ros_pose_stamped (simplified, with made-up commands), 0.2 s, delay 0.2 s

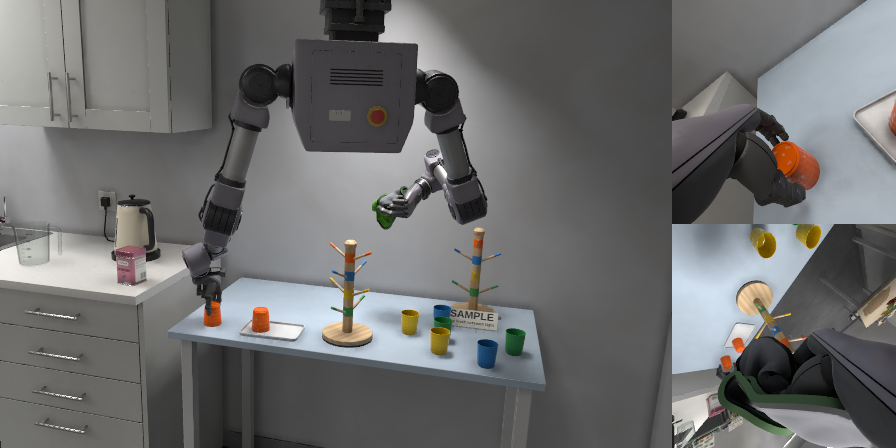R 397 -168 1188, 19 97 -14, -78 6 -63, 4, tips 15 31 124, 21 50 126, 5 49 126, -12 43 55, -28 41 51. L 391 382 857, -2 -2 -100, -98 19 2, 64, tips 15 -7 124, 24 -87 125, 5 -86 125, -11 -41 63, -27 -38 58. Base. Camera -1498 201 1568, 97 -11 -22, -11 -99 3
right_pose: {position: {x: 0.3974, y: -0.1682, z: 1.1883}, orientation: {x: -0.648, y: 0.386, z: 0.224, w: 0.617}}
right_gripper: {position: 0.0038}
right_thumb: {thumb_x: 0.0148, thumb_y: 0.0305, thumb_z: 0.1245}
right_index: {index_x: 0.0207, index_y: 0.0501, index_z: 0.1256}
right_middle: {middle_x: 0.0050, middle_y: 0.0486, middle_z: 0.1264}
right_ring: {ring_x: -0.0118, ring_y: 0.0435, ring_z: 0.0554}
right_little: {little_x: -0.0279, little_y: 0.0407, little_z: 0.0506}
left_pose: {position: {x: 0.3908, y: 0.3816, z: 0.8574}, orientation: {x: 0.636, y: -0.771, z: 0.000, w: 0.013}}
left_gripper: {position: 0.0644}
left_thumb: {thumb_x: 0.0154, thumb_y: -0.0071, thumb_z: 0.1244}
left_index: {index_x: 0.0241, index_y: -0.0868, index_z: 0.1254}
left_middle: {middle_x: 0.0050, middle_y: -0.0861, middle_z: 0.1251}
left_ring: {ring_x: -0.0114, ring_y: -0.0407, ring_z: 0.0635}
left_little: {little_x: -0.0271, little_y: -0.0377, little_z: 0.0578}
base: {forward: 0.0000, left: 0.0000, turn_left: 0.000}

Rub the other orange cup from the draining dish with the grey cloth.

right_gripper: {position: 0.0000}
right_thumb: {thumb_x: 0.0158, thumb_y: 0.0420, thumb_z: 0.1214}
right_index: {index_x: 0.0196, index_y: 0.0420, index_z: 0.1225}
right_middle: {middle_x: 0.0050, middle_y: 0.0410, middle_z: 0.1219}
right_ring: {ring_x: -0.0117, ring_y: 0.0435, ring_z: 0.0553}
right_little: {little_x: -0.0275, little_y: 0.0403, little_z: 0.0510}
left_pose: {position: {x: 0.3829, y: 0.3607, z: 0.8964}, orientation: {x: 0.617, y: -0.786, z: -0.006, w: 0.018}}
left_gripper: {position: 0.0640}
left_thumb: {thumb_x: 0.0155, thumb_y: -0.0068, thumb_z: 0.1243}
left_index: {index_x: 0.0241, index_y: -0.0861, index_z: 0.1254}
left_middle: {middle_x: 0.0050, middle_y: -0.0860, middle_z: 0.1255}
left_ring: {ring_x: -0.0113, ring_y: -0.0403, ring_z: 0.0661}
left_little: {little_x: -0.0271, little_y: -0.0377, little_z: 0.0590}
